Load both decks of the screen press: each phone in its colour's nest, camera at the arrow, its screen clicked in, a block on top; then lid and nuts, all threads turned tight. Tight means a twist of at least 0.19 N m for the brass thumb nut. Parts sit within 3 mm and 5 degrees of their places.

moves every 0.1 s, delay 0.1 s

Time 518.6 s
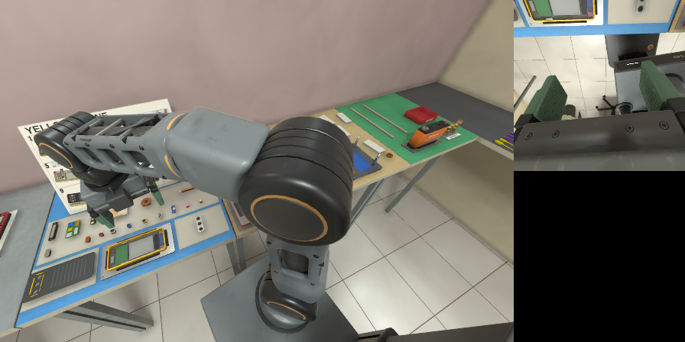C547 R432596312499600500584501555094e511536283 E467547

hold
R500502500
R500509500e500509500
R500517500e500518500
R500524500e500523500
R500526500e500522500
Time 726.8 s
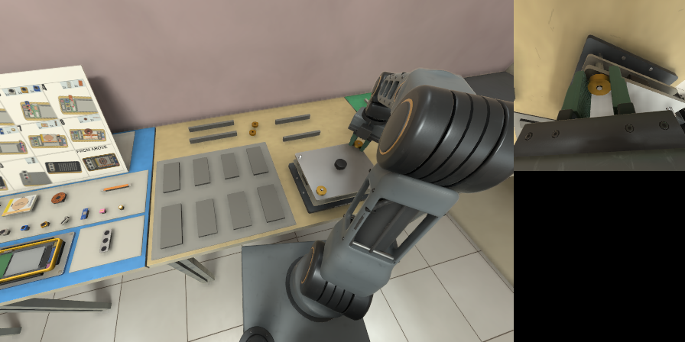C554 R582617364501600501568500427026e550538290 E496554

R498500498500558501500
R498500499500558501500
R498500499500558501500
R498500499500558500500
R498500499500558500500
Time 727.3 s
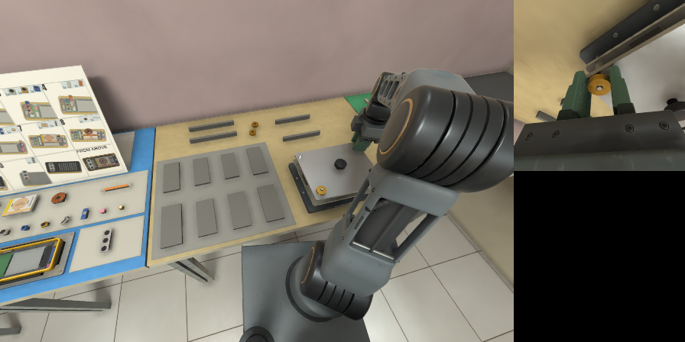C554 R582617363501600501472501404026e550538291 E496554

R498500500501558500500
R498500500501558500500
R499500500501558500500
R499500500500552500500
R499500500500543500500
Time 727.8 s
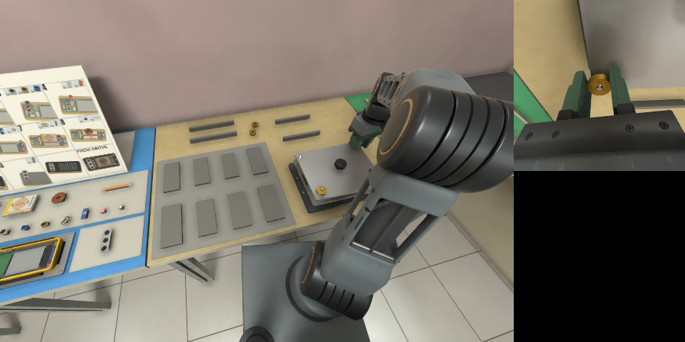C554 R582617363501600501403501474026e550538291 E496554

R499500500500529500500
R499500500500514500500
hold
hold
R499500500500498500510
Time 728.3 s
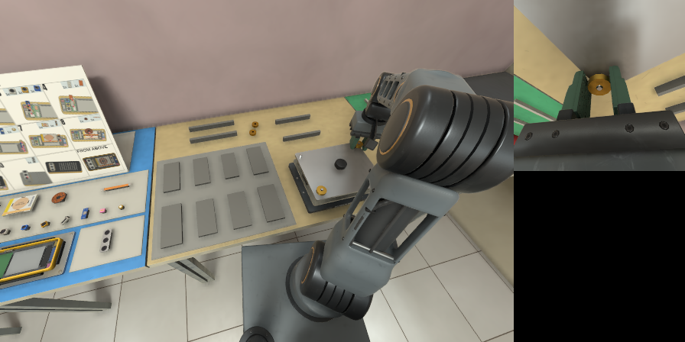C554 R582617363501600501402500519026e550538291 E496554

R500500500500497500508
R500500500500494500500
R500500500500489500500
R499500500500480500500
R500500500500471500500
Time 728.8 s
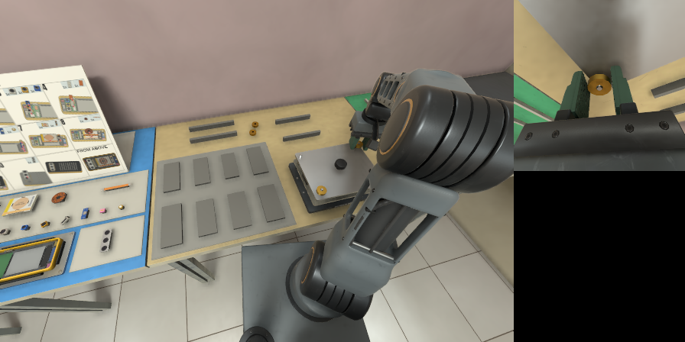C554 R582617363501600501401501510034e550538291 E496554

R500500500500459500500
R500500500500450500500
R500500500500445500500
R500500500500443500500
R500500500500443500500
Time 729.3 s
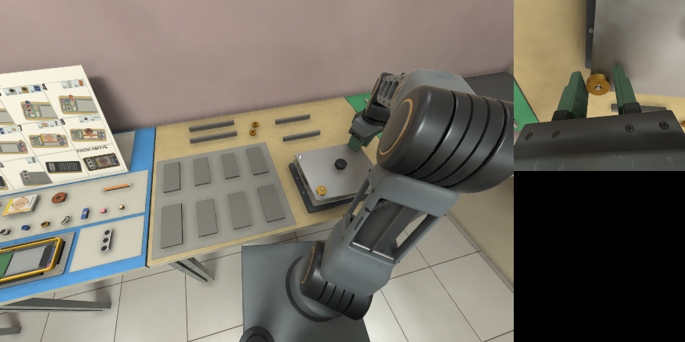C554 R582617363501600501420501440034e550538290 E496554

R500500500500443500500
R500500500500443500500
R500500500500443500500
R500500500500444500500
R500500500500443500500
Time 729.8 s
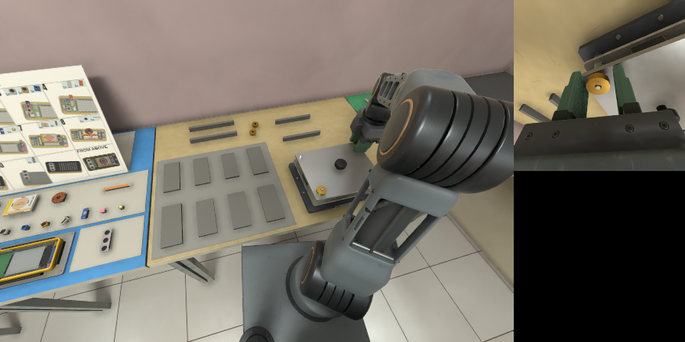C554 R582617363500600501509501400034e550538290 E496554

R500500500500443500500
R500500500500443500500
R500500500500442500500
R500500500500442499500
R500500500500443499500
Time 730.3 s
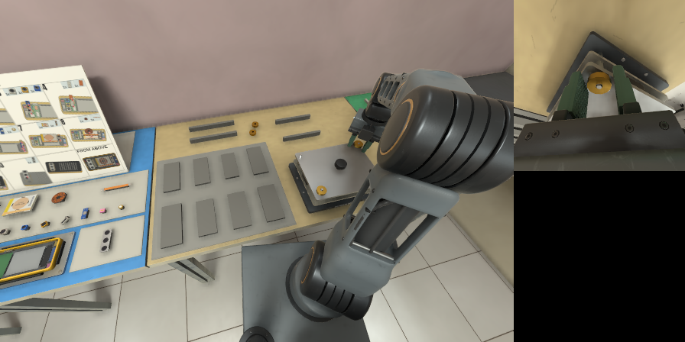C554 R582617363500600501590501456034e550538290 E496554

R500499500500443500500
R500499500499444500500
R500500500500443500500
R500500500500443500500
R501500500500444500500
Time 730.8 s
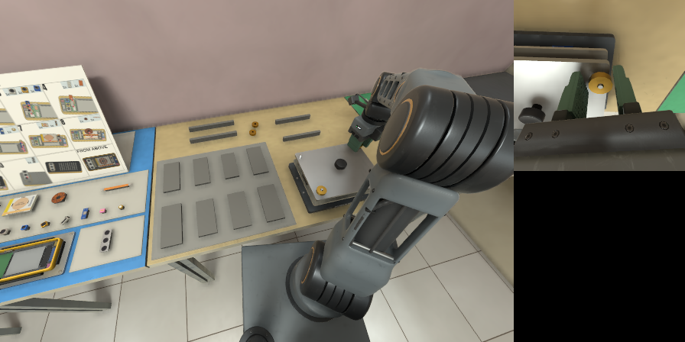C554 R582617363500600501584499554034e550538290 E496554

R500500500500443499500
R500500500500443500500
R500500500500443500500
R500500500500444500500
R500500500500443500500
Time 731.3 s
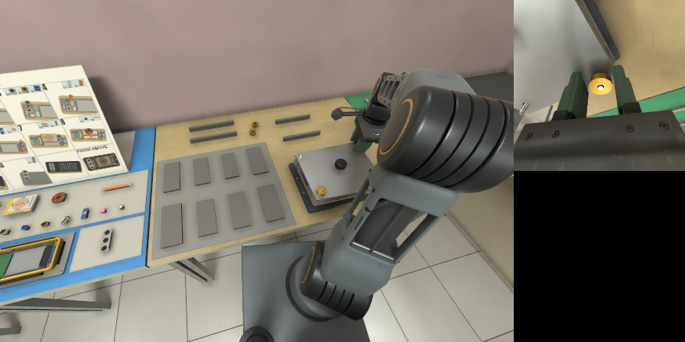C554 R582617363500600501499499600034e550538291 E496554

R500500500500444500500
R500500500500453500500
R500500500500464500500
R500500500500480500500
R500500500500492500500
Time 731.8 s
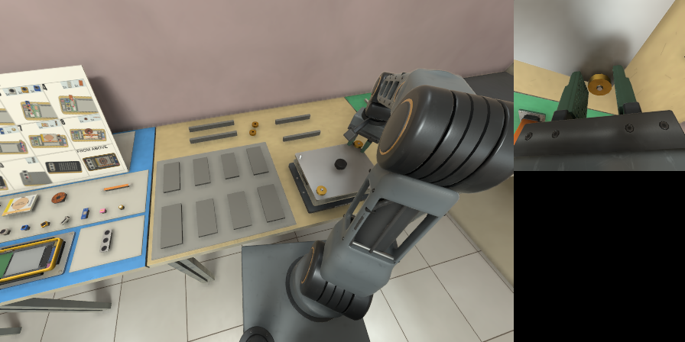C554 R582617363500600501423500563034e550538291 E496554

R500500500
hold
R500500500500501500486
hold
hold
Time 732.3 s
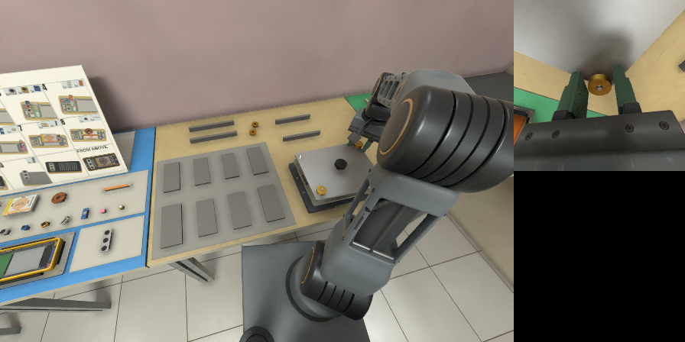C554 R582617363500600501419500558034e550538291 E496554

hold
hold
hold
R500500500500502500500
R500500500500512500500
R500500500500524500500
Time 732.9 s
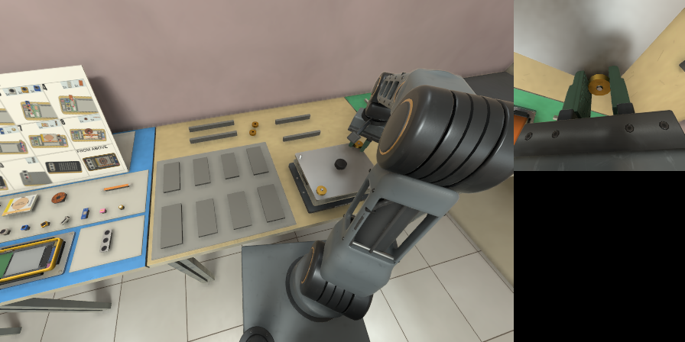C554 R582617363500600501420500560025e550538291 E496554

R500500500500537500500
R500500500500548500500
R501500500500553500500
R501500500500554500500
R501500500500555500500
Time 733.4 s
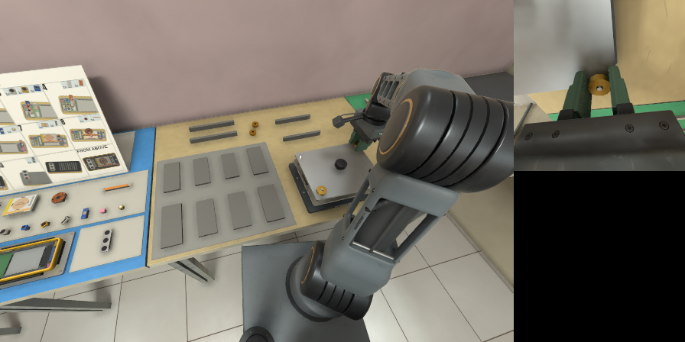C554 R582617363500600501484499599025e550538291 E496554

R501500499500554500500
R501500499500554500500
R501500499500554500500
R501500498500555500500
R500500498500555500500
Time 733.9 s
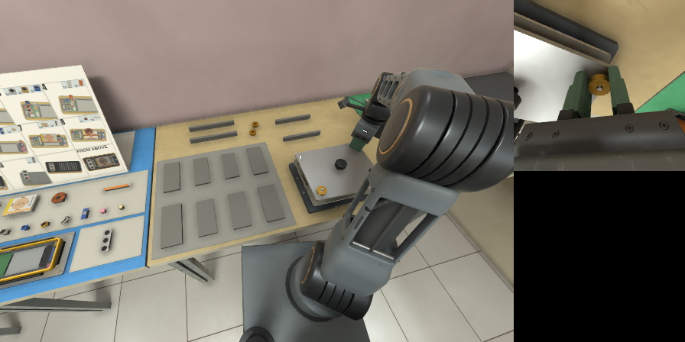C554 R582617364500600501572499569025e550538291 E496554

R500500498500554500500
R500500498500554500500
R500500498500555500500
R500500497500555500500
R499500497500554500500
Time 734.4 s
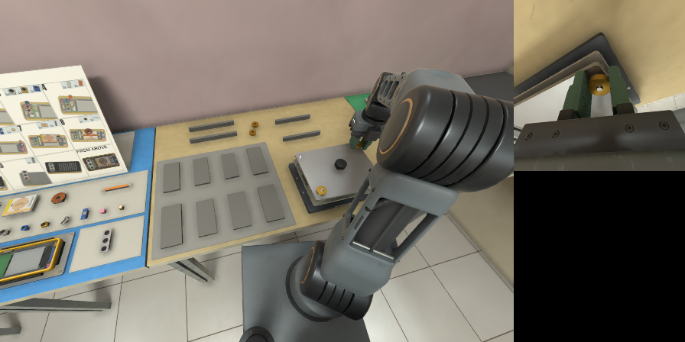C554 R582617364500600501598500479025e550538291 E496554

R499500497500554500500
R499500498500554500500
R499500498500554501500
R498500498500554501500
R498500498500555501500
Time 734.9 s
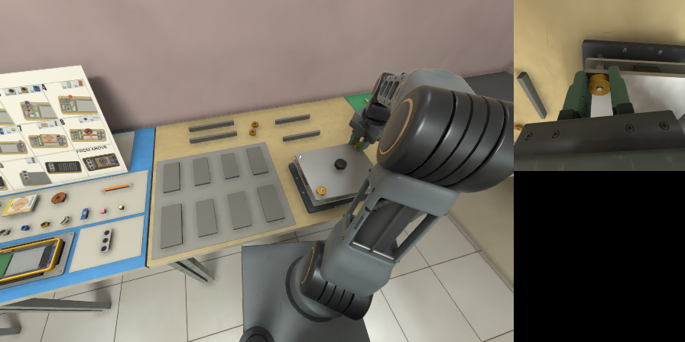C554 R582617364501600501538501407025e550538291 E496554

R498500498500554501500
R498500499500554501500
R498500499500554501500
R498500499500554501500
R498500500500555501500
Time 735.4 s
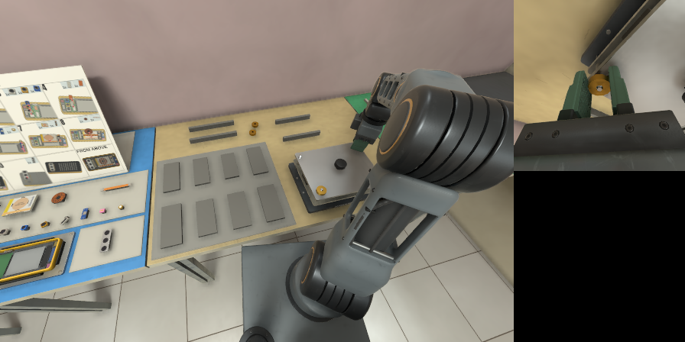C554 R582617363501600501446501416025e550538291 E496554

R498500500501555500500
R498500500501554500500
R499500500501553500500
R499500500501544500500
R499500500500534500500
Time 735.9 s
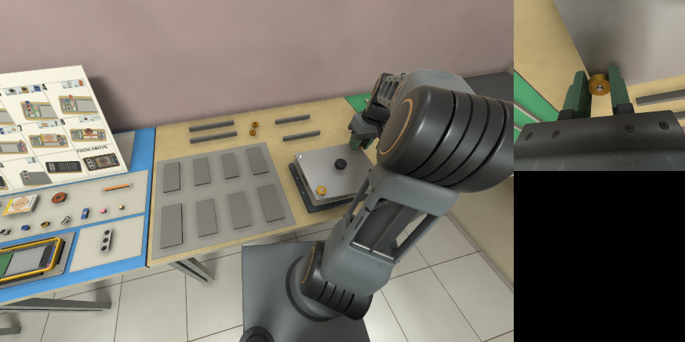C554 R582617363501600501400501495025e550538291 E496554

R499500501500519500500
hold
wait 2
R500500501500499500510
R500500500500497500500
R500500500500494500500
